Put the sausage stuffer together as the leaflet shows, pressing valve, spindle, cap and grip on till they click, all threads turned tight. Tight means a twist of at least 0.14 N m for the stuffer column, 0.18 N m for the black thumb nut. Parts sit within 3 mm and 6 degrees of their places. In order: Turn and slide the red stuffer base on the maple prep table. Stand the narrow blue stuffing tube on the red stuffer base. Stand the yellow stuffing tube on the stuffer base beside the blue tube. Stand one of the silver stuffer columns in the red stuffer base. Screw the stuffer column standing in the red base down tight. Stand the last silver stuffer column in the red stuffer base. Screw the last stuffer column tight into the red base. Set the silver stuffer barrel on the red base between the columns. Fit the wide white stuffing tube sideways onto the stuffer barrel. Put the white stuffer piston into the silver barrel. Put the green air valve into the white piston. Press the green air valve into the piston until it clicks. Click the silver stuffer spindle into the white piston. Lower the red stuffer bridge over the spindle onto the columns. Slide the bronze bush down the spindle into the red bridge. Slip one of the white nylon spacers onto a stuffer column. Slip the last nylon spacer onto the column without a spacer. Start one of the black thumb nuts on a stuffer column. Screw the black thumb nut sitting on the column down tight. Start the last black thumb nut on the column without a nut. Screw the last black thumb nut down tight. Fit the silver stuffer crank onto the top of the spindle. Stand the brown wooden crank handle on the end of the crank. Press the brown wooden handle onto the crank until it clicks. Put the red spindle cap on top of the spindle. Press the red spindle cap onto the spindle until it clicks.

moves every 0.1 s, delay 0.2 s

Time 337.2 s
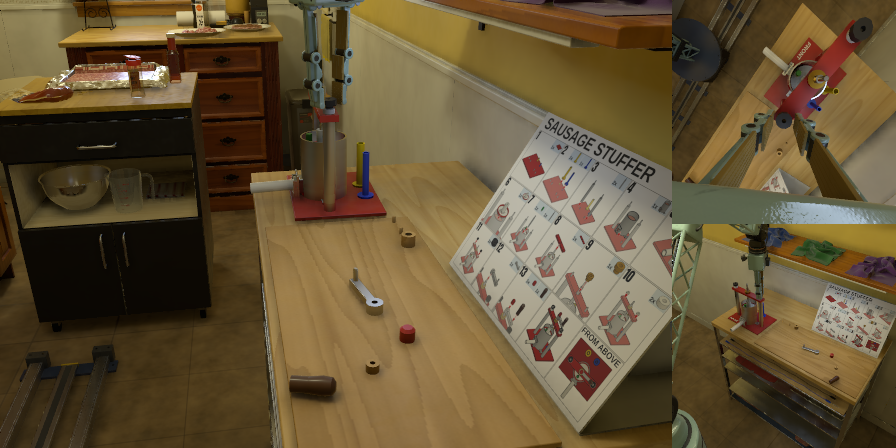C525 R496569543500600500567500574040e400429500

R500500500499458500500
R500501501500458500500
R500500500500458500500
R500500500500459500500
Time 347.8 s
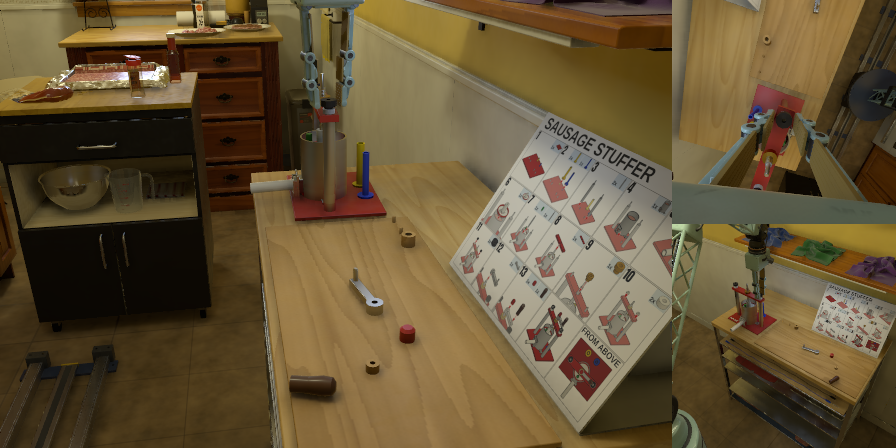C525 R495569543500600500414500449040e400430500

hold
hold
R500501500500501500460
hold
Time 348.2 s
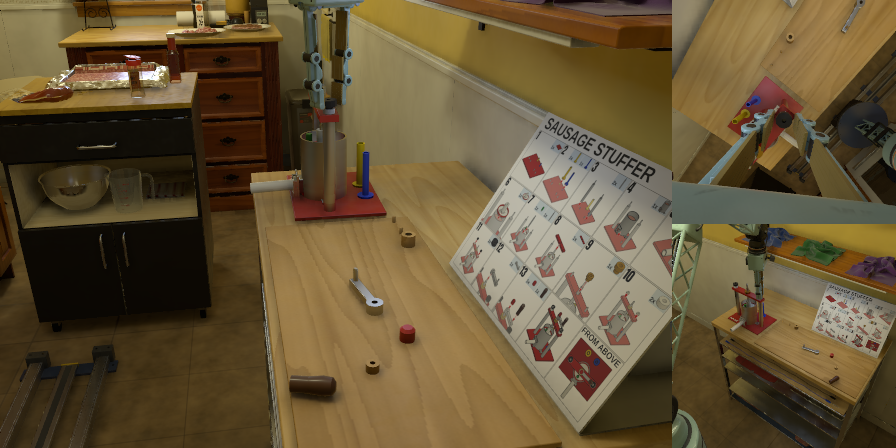C525 R495569543500600500423500437040e400429500

R500500500500500500500
hold
hold
hold
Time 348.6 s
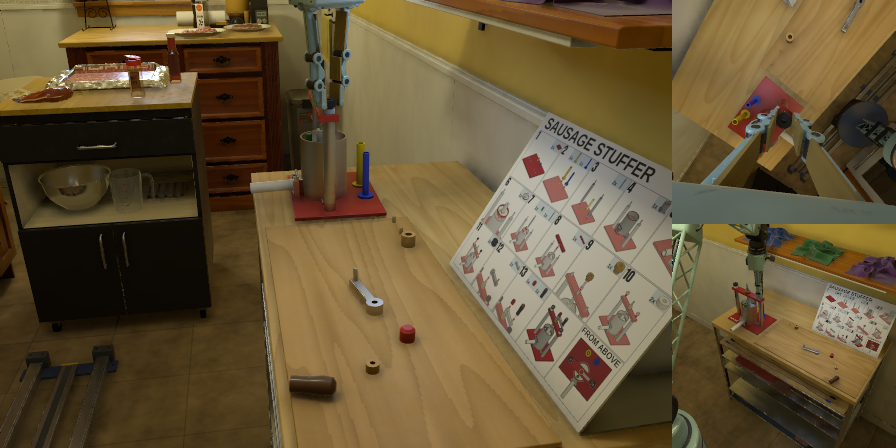C525 R495569543500600500422500437029e400430500

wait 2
R500500500500511500500
R500500500500524500500
R500500500500533500500
R500499500500537500500
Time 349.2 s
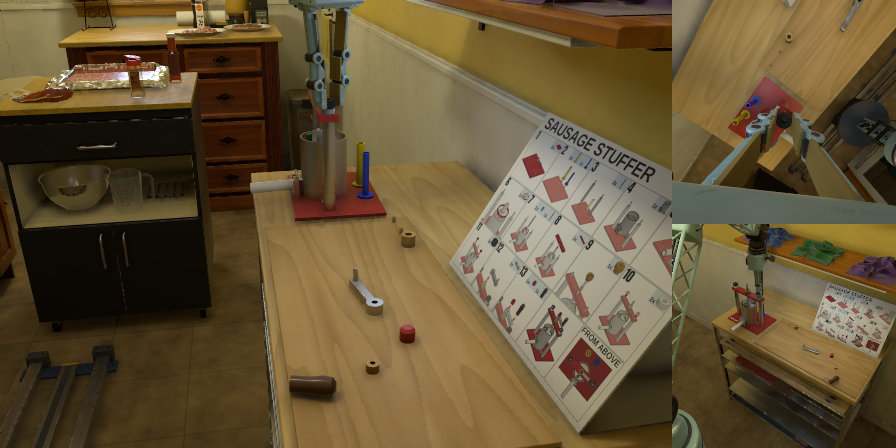C525 R495569543500600500416500446029e400430500

R500500500500539500500
R500500500500540500500
R500499500500540500500
R500499500500539500500
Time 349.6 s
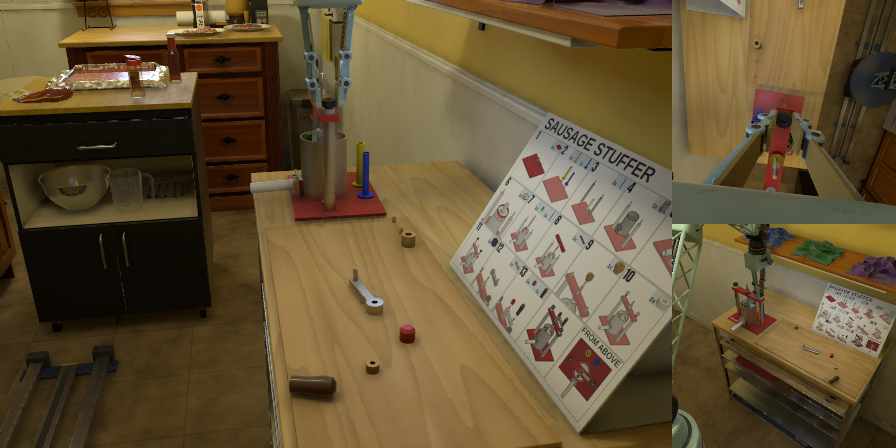C525 R496569543500600500400500506029e400430500

R500499500500539500500
R500499500500540500500
R500499500500540500500
R500499500500539499500
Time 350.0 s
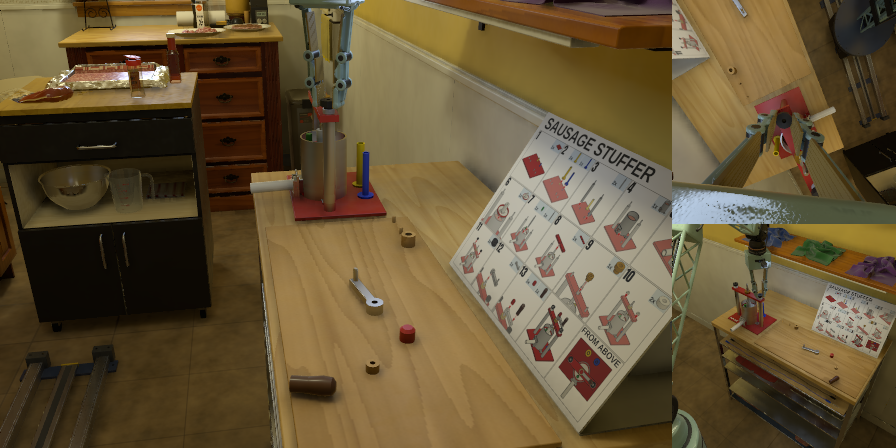C525 R496569543500600500421500561029e400430500

R500499500500540499500
R500499500500540500500
R500499500500540500500
R500499500500540499500
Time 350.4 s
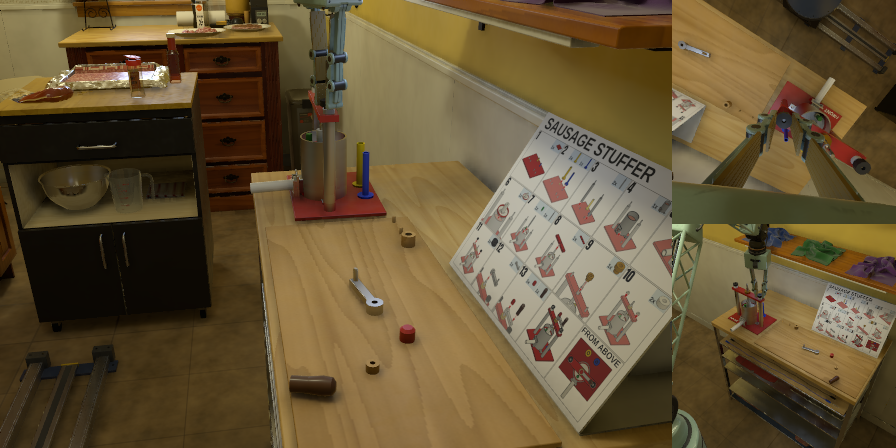C525 R496569543500600500461500592029e400430500

R500499500500540499500
R500499500500540500500
R500499500500541500500
R500499500501542500500
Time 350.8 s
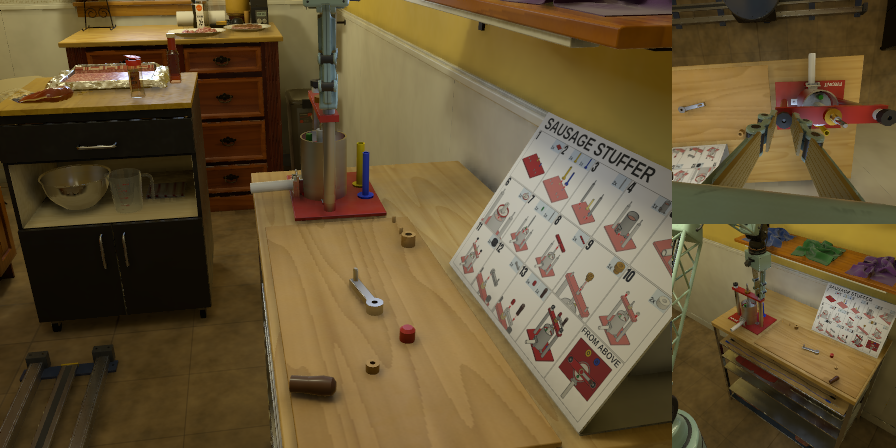C525 R496569543500600500525500597029e400430500

R499499500501542500500
R500500500500542500500
R500500500500542500500
R500500500500542500500
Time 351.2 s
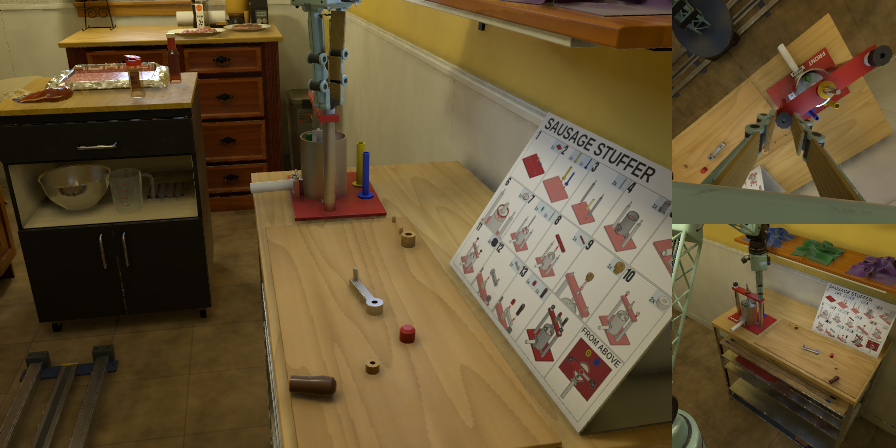C525 R495569543500600500569500572032e400430500

R500500500500541500500
R500500500500540500500
R500500500500541500500
R500500500500541500500
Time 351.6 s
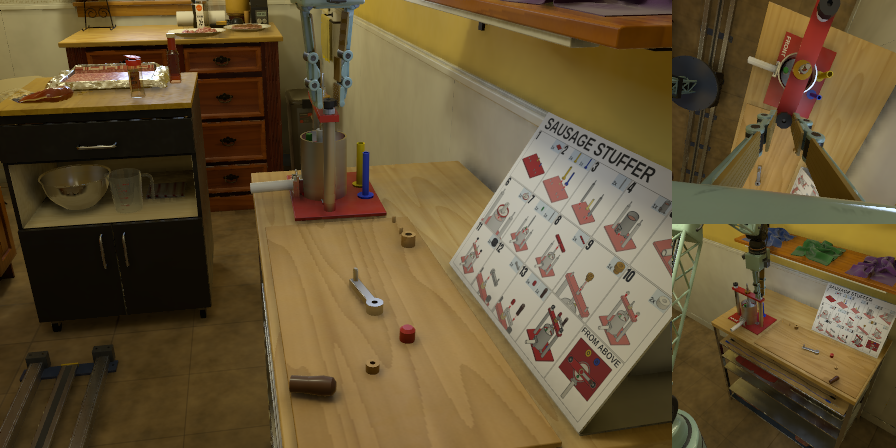C525 R496569543500600500598500521031e400430500

R500500500500541500500
R500500500500540499500
R500500500500535499500
R500500500500529500500
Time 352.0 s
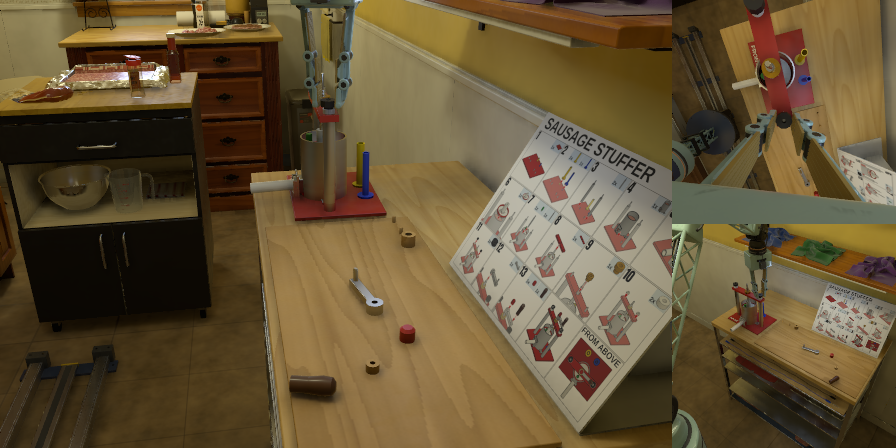C525 R496569543500600500590500455030e400430500

R500500500500518500500
hold
hold
hold
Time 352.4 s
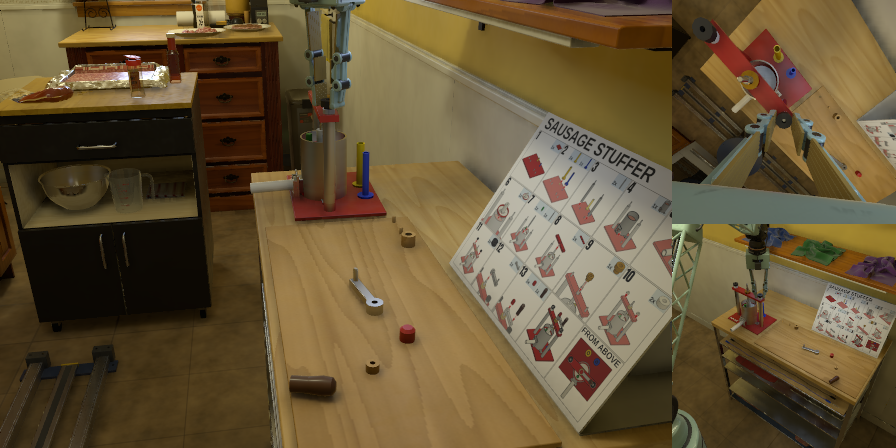C525 R495569543500600500575499434031e400430500

R500500500500502500510
R500500500500502500509
R500500500500501500500
hold
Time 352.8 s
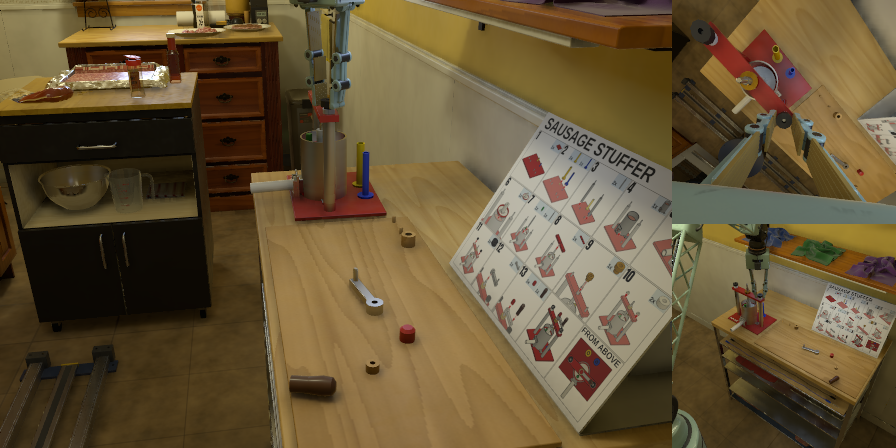C525 R496569543500600500574500433041e400430500

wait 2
R500500500500500500503
hold
R500496500
R500488500
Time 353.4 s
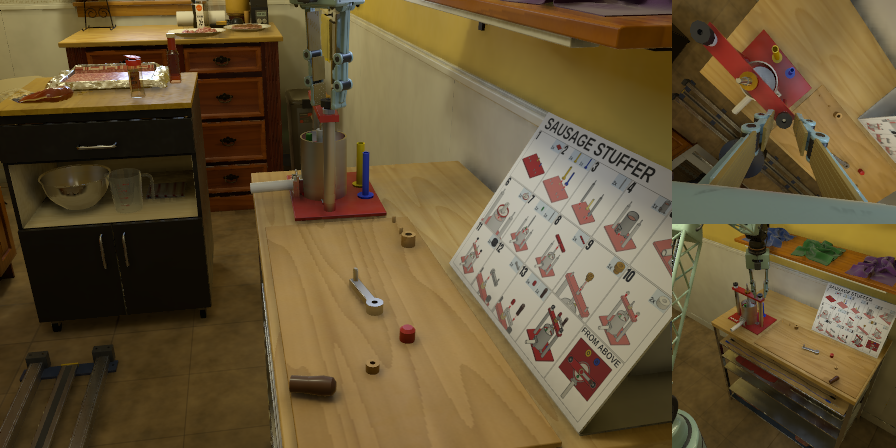C525 R495569543500600500574500433043e400430500

R500480497500499500500
R501476491500498500500
R504483480500495500495
R506497466500492500500
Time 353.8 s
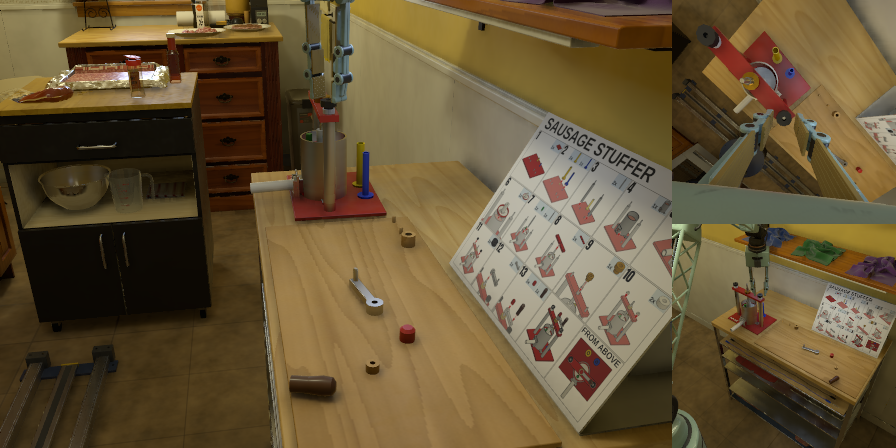C525 R495563542501600500575499434043e397427498

R509512455500490501500
R509520452499488501500
R509524452499485500500
R508527453499484500500
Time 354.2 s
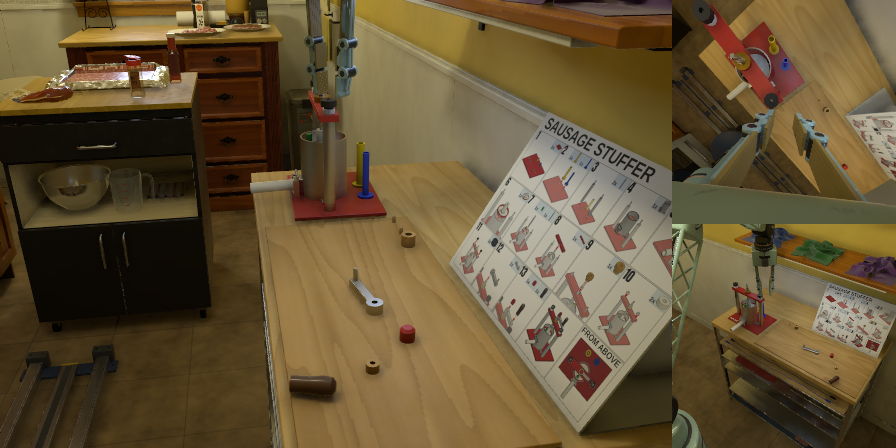C525 R499565525500600500584500445038e399426490

R508528453499483500500
R509528454498482499500
R508527454498482499500
R508527454498482499500
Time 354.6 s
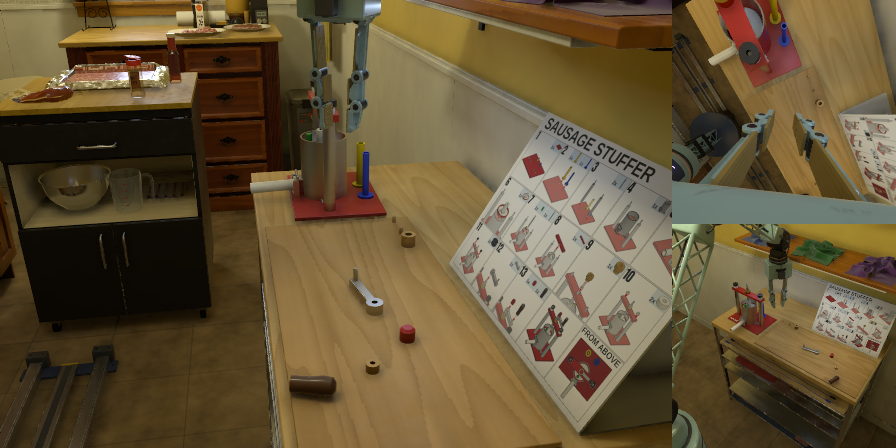C525 R502576505500600500595500468038e405428481

R508528454498481500500
R508528454498481500500
R509528454499482499500
R508529455499483499500
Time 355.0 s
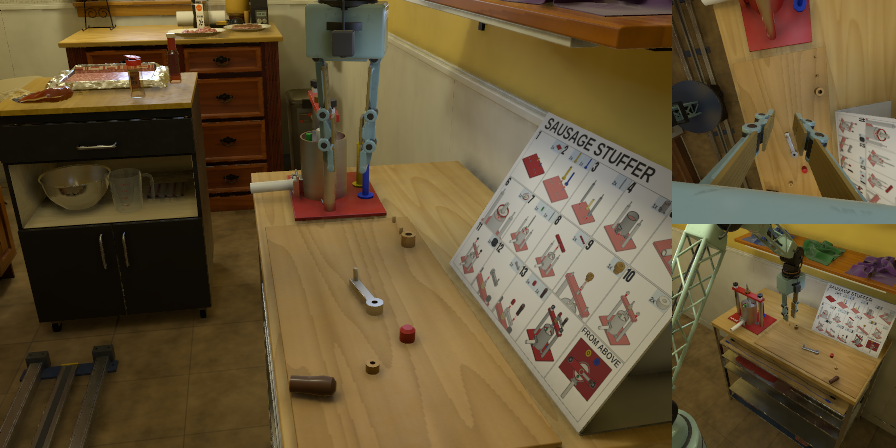C525 R505588485500600499600500496038e412432473

R507530456498484499500
R508532458498486499500
R507535461498487500500
R507537466498489500500
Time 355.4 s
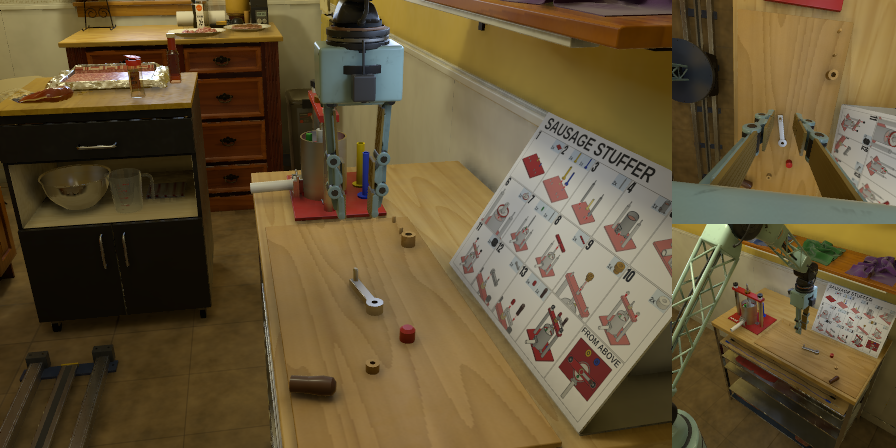C525 R508601466500600499598500520038e419438463

R505533475498492499500
R503525486499495499500
R501516495
R500509500499499499500
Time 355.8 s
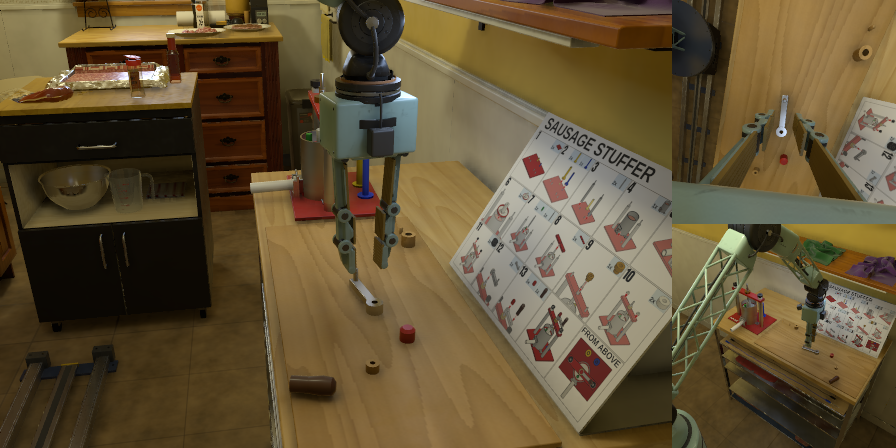C525 R510615455500600499595501533038e427446457

R499505501
hold
hold
hold
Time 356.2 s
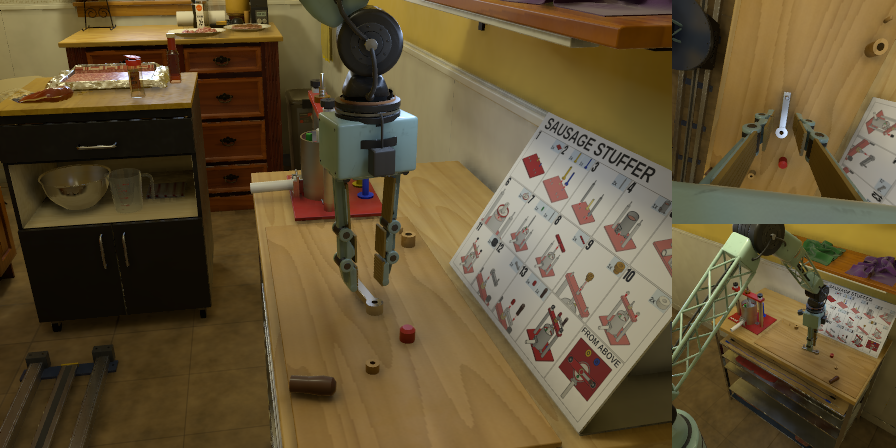C525 R510618455501600498594500533038e428447457

R500507500
R500514500499501500500
R501516500
R501511500500500499462
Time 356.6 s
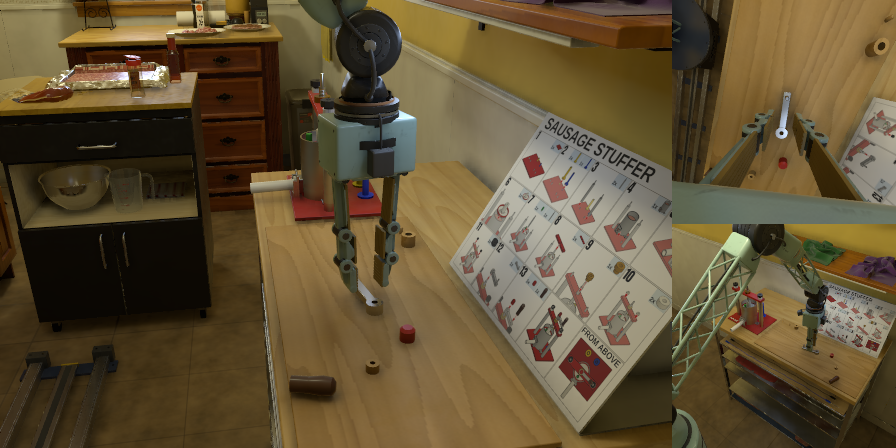C525 R510620455501600498594500533038e429449457

R500506499
hold
hold
hold
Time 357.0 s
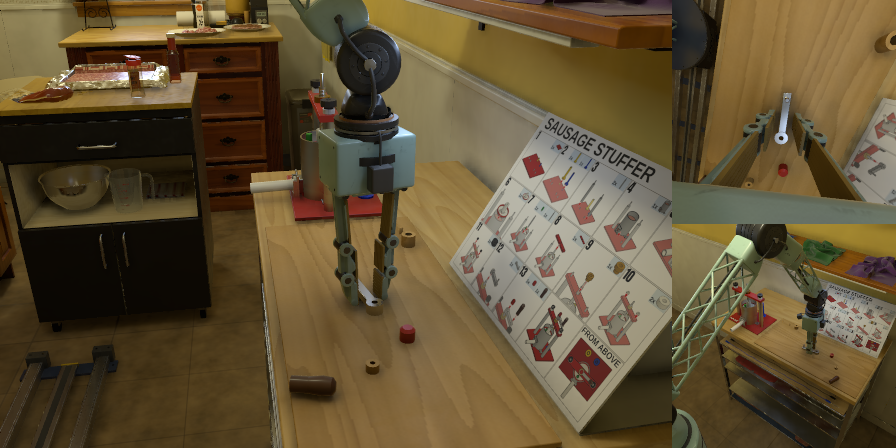C525 R510624455501600497594500533022e431451457

hold
R500498500
R500492501500499500500
R500482503500496500500
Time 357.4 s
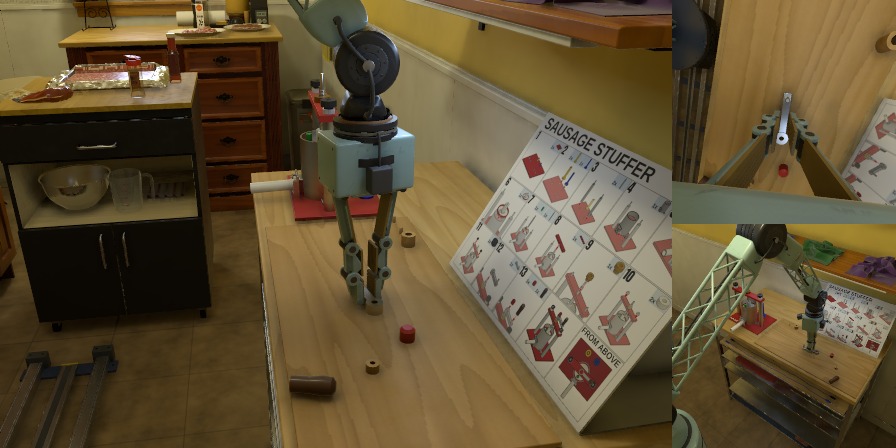C525 R510624455501600497594500533015e431450457

R499470511500490499500
R497461519499483499500
R494457528499477500500
R494458534499472500500
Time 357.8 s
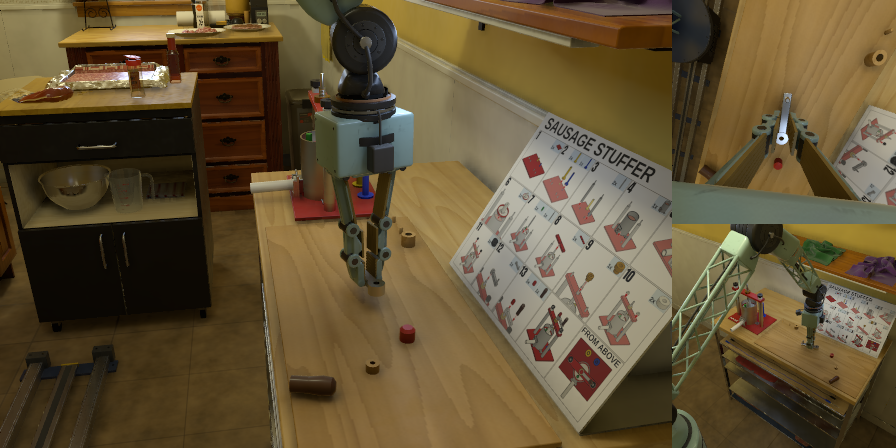C525 R509612459503600497589498546015e424443460

R493460539500468501500
R493462541500466502500
R493464541500464502500
R493465542500462502500
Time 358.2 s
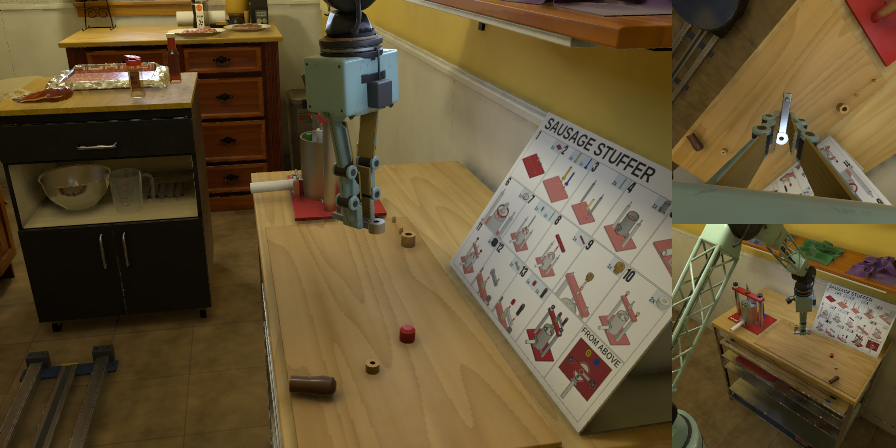C525 R506593477505600497554500584015e414434468

R492466542500461502500
R493468542500461502500
R493470542500461502500
R493470542500461502500
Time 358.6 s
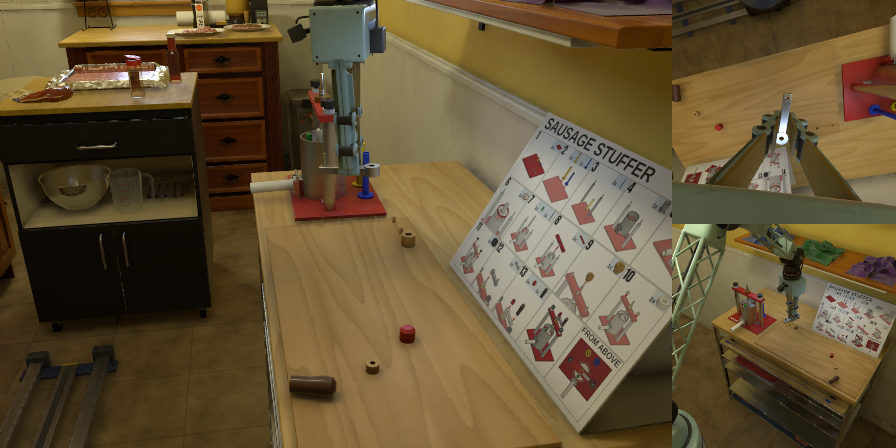C525 R503579495504600498498502600015e406428476

R493471542500461502500
R493472543500461501500
R492473545500461502500
R492473546501461501500
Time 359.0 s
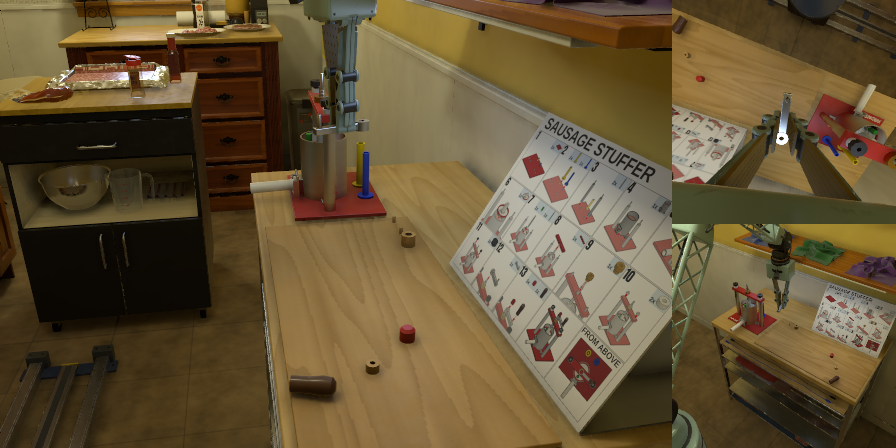C525 R501568510503600498450503587015e400425484

R493475547501462501500
R492475548501462501500
R491476550501464501500
R491479550501466500500
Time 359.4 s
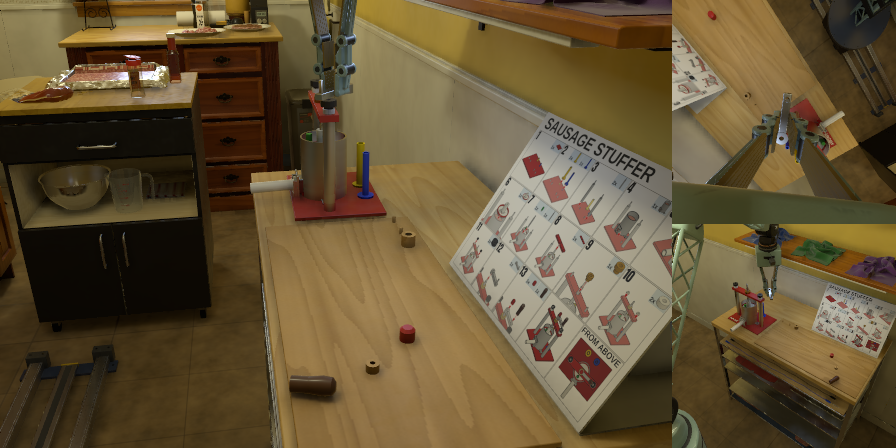C525 R497556533502600499408502539015e395424492

R492484550501469500500
R492490547501473500500
R494502536501480501500
R496511523501487502500
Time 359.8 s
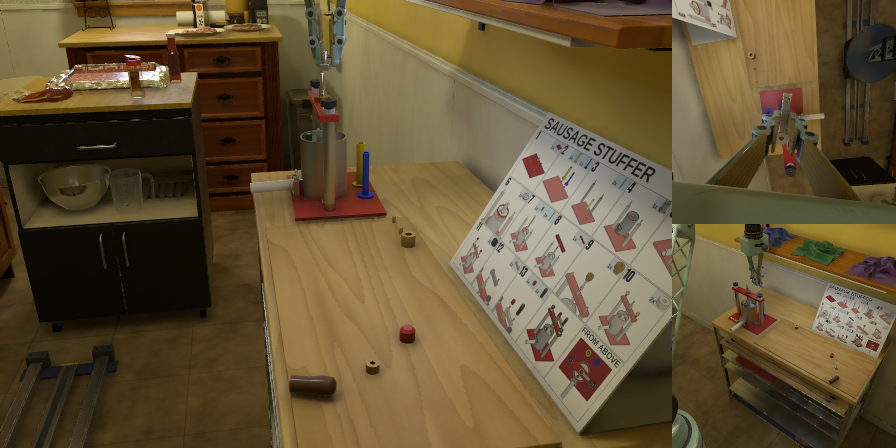C525 R494550554502600500400502496015e393425502

R499514511501493502500
R499511504501497502500
R499507500
R500506499
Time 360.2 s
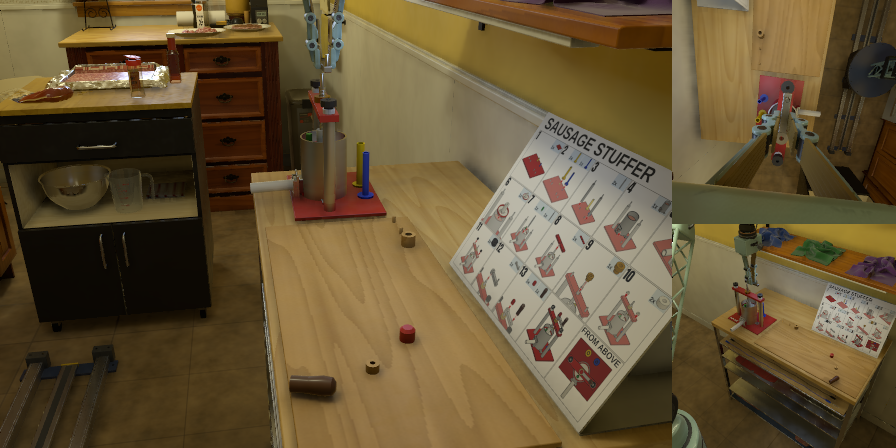C525 R494554558499600500401499487015e396429506

hold
hold
hold
R500501501500500499500
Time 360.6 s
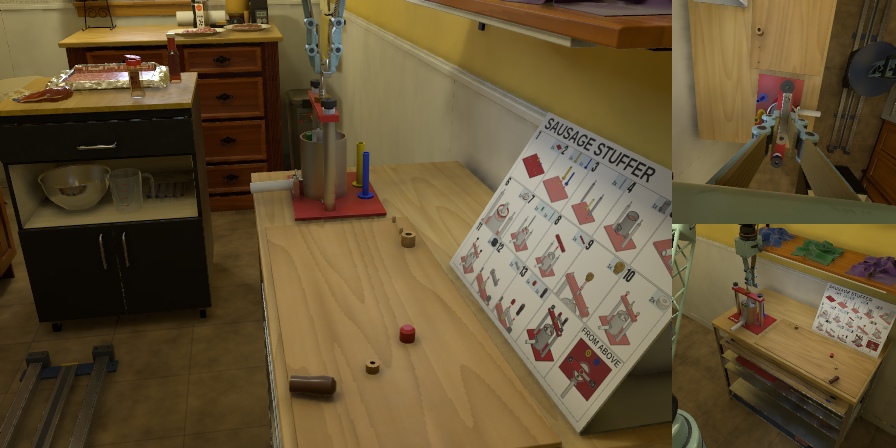C525 R493556558499600500401499487015e397429506

R500503501
R499503500500500499500
R500503500
R500503500
R500503500
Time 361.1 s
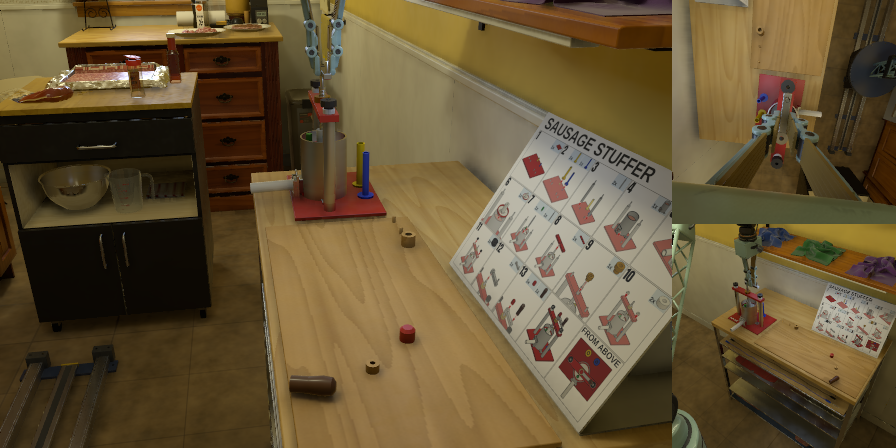C525 R493557558500600500401501487015e396429506

hold
hold
hold
R500505500
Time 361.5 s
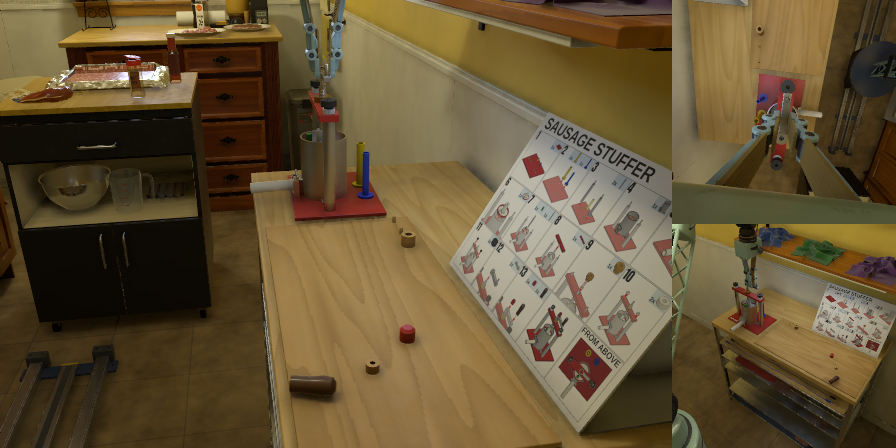C525 R493558558501600500401501487015e396429506

R500510500
R500513501
R500511500
R500508500
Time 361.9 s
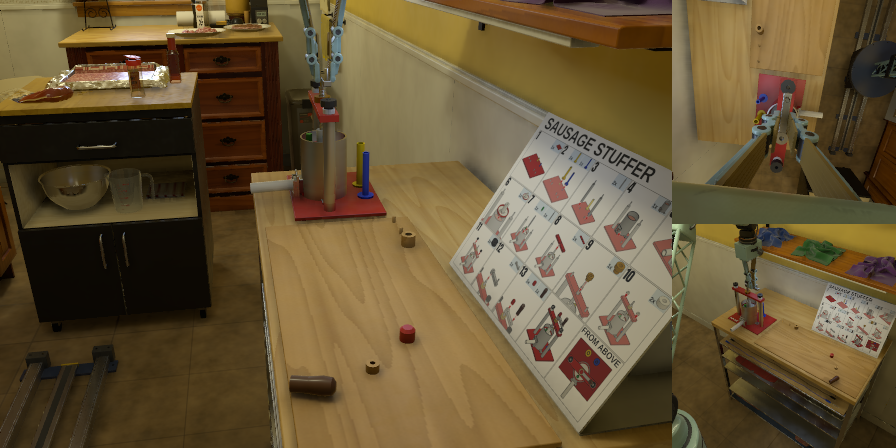C525 R493562559500600500401500487015e398430507

R500504500
hold
hold
R500500500499500500513
hold
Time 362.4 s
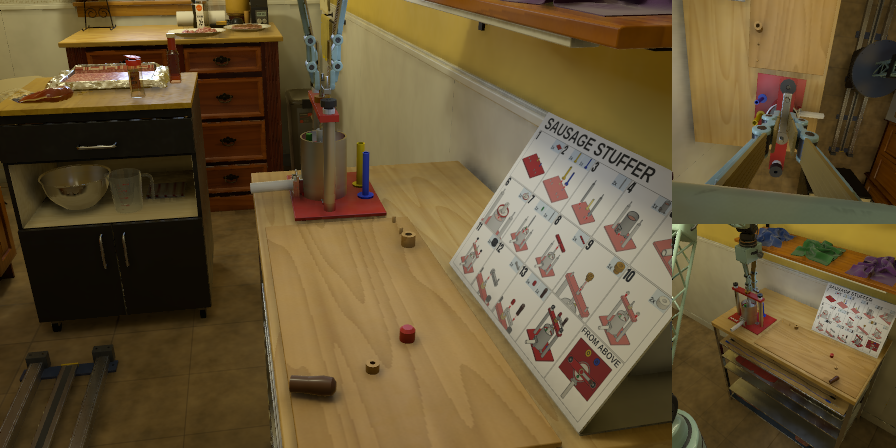C525 R493564559501600501401501487015e398431507

hold
hold
R500495500
R500487500
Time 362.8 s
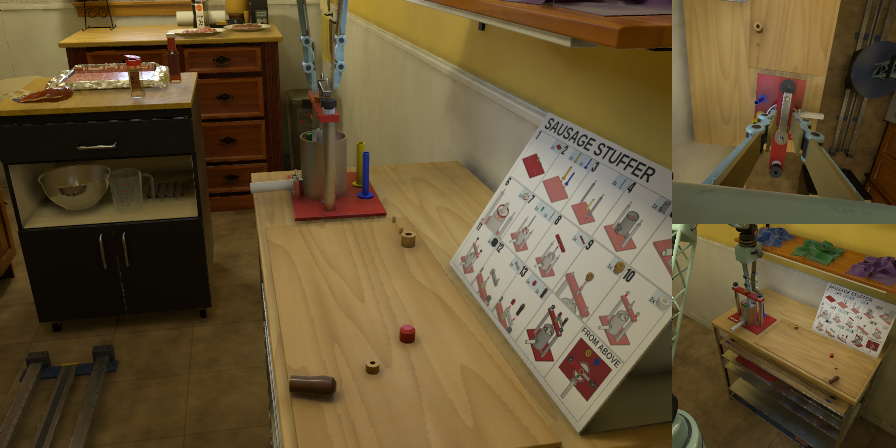C525 R493564558500600500401500487028e398431507

R500478495500502500500
R500472485500504500500
R500475471500507500518
R500485455500510500500
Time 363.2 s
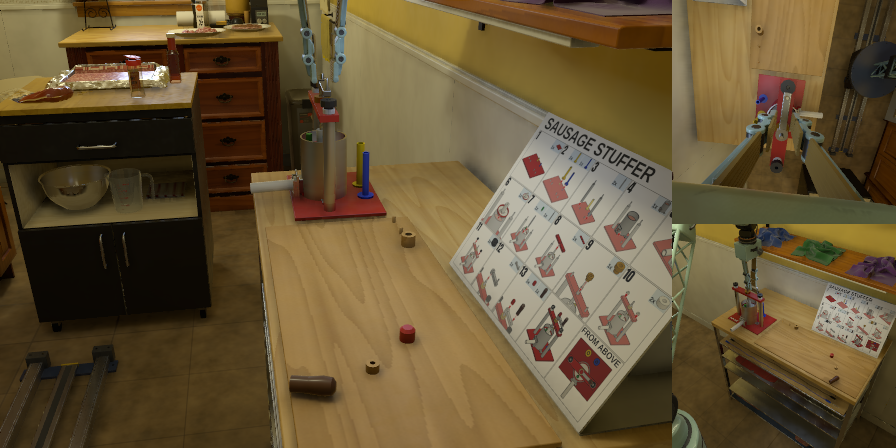C525 R493557557501600500401501489028e395428505

R501497446500512500500
R502503443500514500500
R501506443500516500500
R501509444499517500500
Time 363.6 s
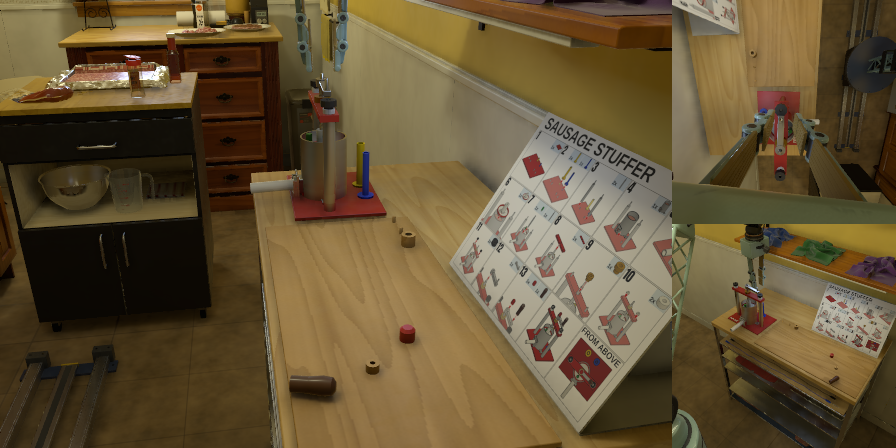C525 R493552538502600501400502504046e392422493

R501510444499517500500
R501511444499518500500
R501512444499519500500
R501513445498520500500
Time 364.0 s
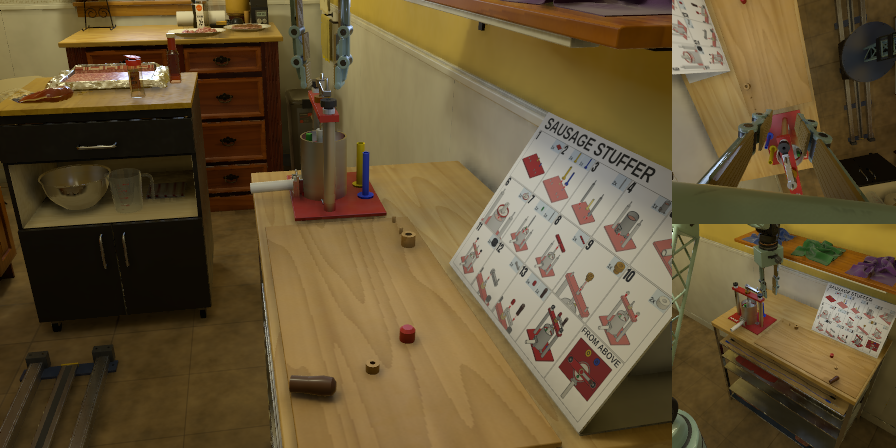C525 R493556514502600501404501529046e390418481

R501514445498521500500
R501515445499521499500
R501517445499521499500
R501518446498522499500
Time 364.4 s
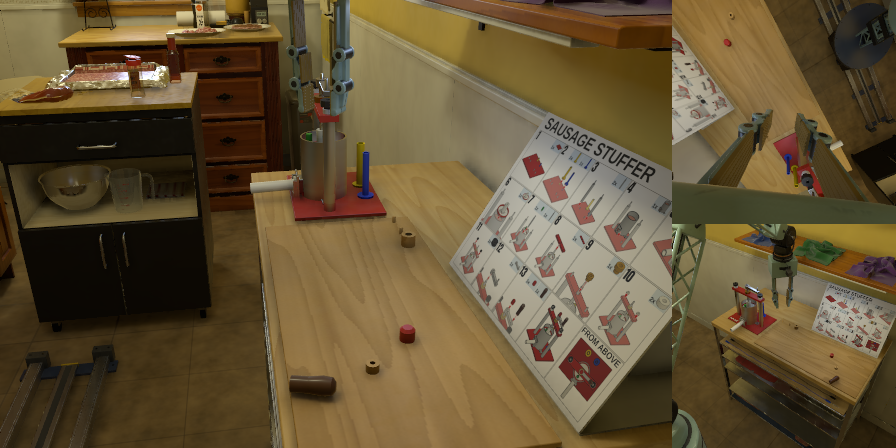C525 R493562490502600501417501556046e391417471

R501520446498522500500
R501520447499521500500
R502522447499521499500
R501523448499521499500
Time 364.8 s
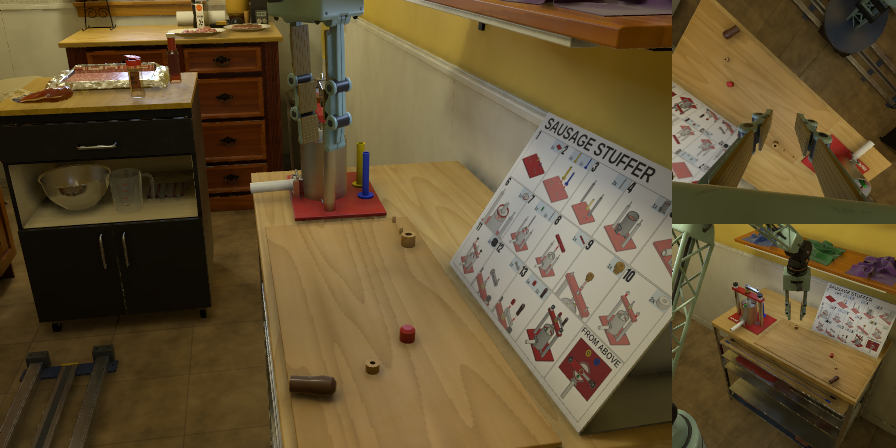C525 R493569467503600501439501579046e394419461

R501523448499521499500
R501525448499521499500
R501525449499520499500
R501525450498519499500
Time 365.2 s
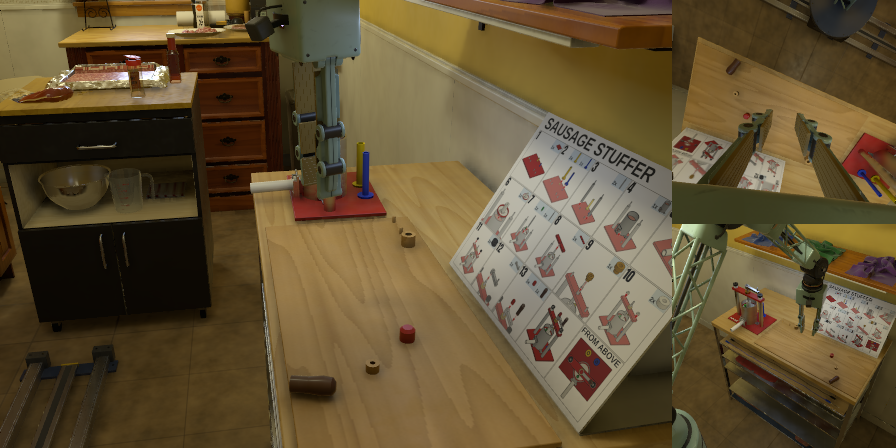C525 R493579445504600501467500594046e399422450

R501526449498518499500
R501528450499517499500
R502529451499516499500
R502531452499515499500
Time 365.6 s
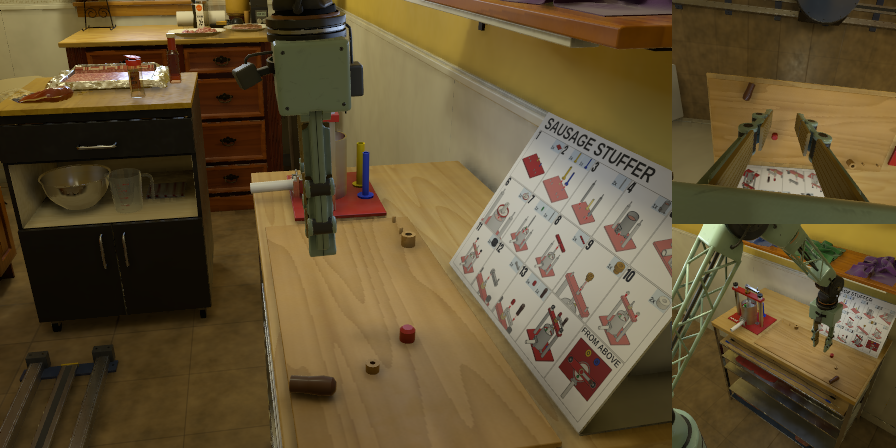C525 R493592421504600500497500600046e404427438

R502533455499513499500
R502535460499511499500
R503534470498509499500
R502527483498506499500
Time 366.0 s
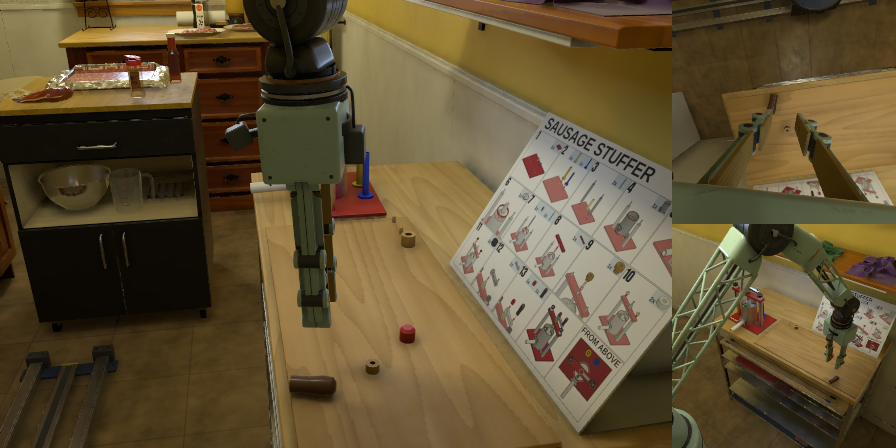C525 R493604403505600500516499599046e411436425

R501518494
R501511500
R502506501499500499500
hold
